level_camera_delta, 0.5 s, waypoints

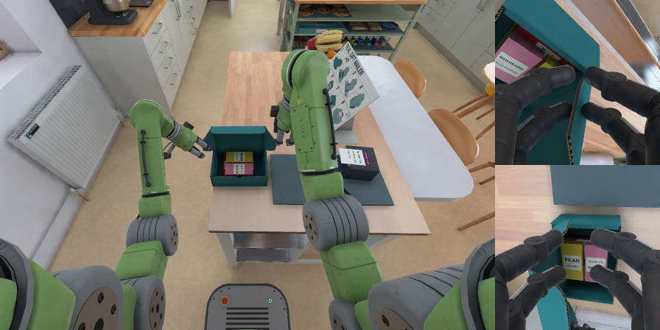R 111 483 453, -3 98 22, -1 22 -98, 22, tips 18 -19 147, 18 19 147, -18 19 147, -18 -19 147. L -167 594 488, 38 88 28, -70 8 71, 6, tips 18 12 143, 18 -10 143, -18 -11 144, -18 11 144. Base. Head 0 55. Camera 736, 0 82 57, 100 0 0

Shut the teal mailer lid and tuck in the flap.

R552573565500452516517t500491500i500509500m500509500r500491500 L458488493505540517522t500510503i500486503m500488503r500511503 B500499500 E501500
